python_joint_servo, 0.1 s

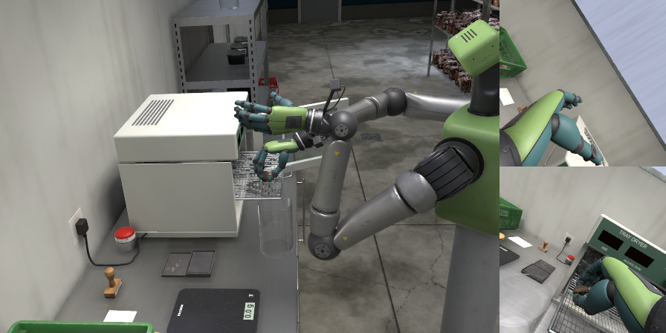R joints 90 -5 -90 80 41 -41 68, 549 304 1117, 20 43 -88, 68 59 44, 15, tips 17 29 124, 22 57 125, 4 60 126, -12 52 121, -28 55 109. L joints 43 22 17 142 -4 -91 98, 462 408 1398, 98 -11 17, -11 -99 -2, 96, tips 15 12 123, 21 -106 124, 4 -106 125, -13 -107 122, -28 -104 102. Camera -343 1248 1776, 64 -63 -43, -72 -69 -6
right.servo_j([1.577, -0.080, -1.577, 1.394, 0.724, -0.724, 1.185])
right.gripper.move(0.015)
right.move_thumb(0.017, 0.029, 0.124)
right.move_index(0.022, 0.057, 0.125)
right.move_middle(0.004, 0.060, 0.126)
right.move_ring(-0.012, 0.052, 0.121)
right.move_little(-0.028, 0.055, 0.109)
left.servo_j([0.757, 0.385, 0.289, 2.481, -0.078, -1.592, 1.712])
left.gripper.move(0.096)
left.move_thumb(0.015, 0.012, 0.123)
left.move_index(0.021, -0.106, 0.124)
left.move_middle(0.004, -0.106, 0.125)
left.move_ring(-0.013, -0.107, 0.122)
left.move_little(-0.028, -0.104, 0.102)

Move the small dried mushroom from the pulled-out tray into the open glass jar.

right.servo_j([1.607, -0.099, -1.612, 1.392, 0.823, -0.622, 1.051])
right.gripper.move(0.001)
right.move_thumb(0.017, 0.037, 0.122)
right.move_index(0.021, 0.051, 0.124)
right.move_middle(0.004, 0.055, 0.124)
